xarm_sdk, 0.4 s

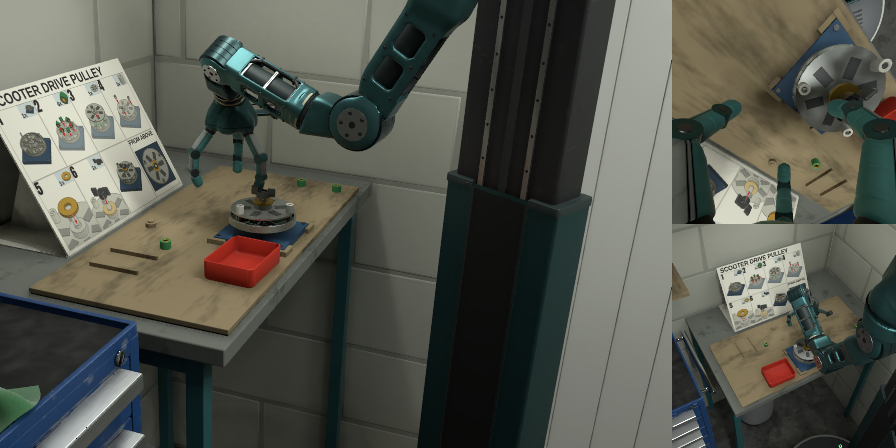R 191 -425 107, 0 0 -100, 74 67 0, 111, tips 0 -64 153, 56 32 152, -54 31 152. Base. Camera 1057 731 594, -66 -66 -37, -72 69 6
arm.set_servo_cartesian([190.9, -424.8, 107.0, -180.0, -0.1, 132.1])
arm.set_gripper_position(636)
arm.move_thumb(0.0, -63.7, 152.5)
arm.move_index(55.9, 32.3, 152.0)
arm.move_middle(-54.3, 31.3, 152.0)
base.move(0.0, 0.0, 0.0)

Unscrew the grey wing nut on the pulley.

arm.set_servo_cartesian([209.8, -397.6, 105.9, -179.8, -0.1, 131.5])
arm.set_gripper_position(620)
arm.move_thumb(0.0, -63.8, 152.5)
arm.move_index(53.1, 30.2, 152.6)
arm.move_middle(-54.5, 31.5, 152.0)
base.move(0.2, 0.0, 0.0)
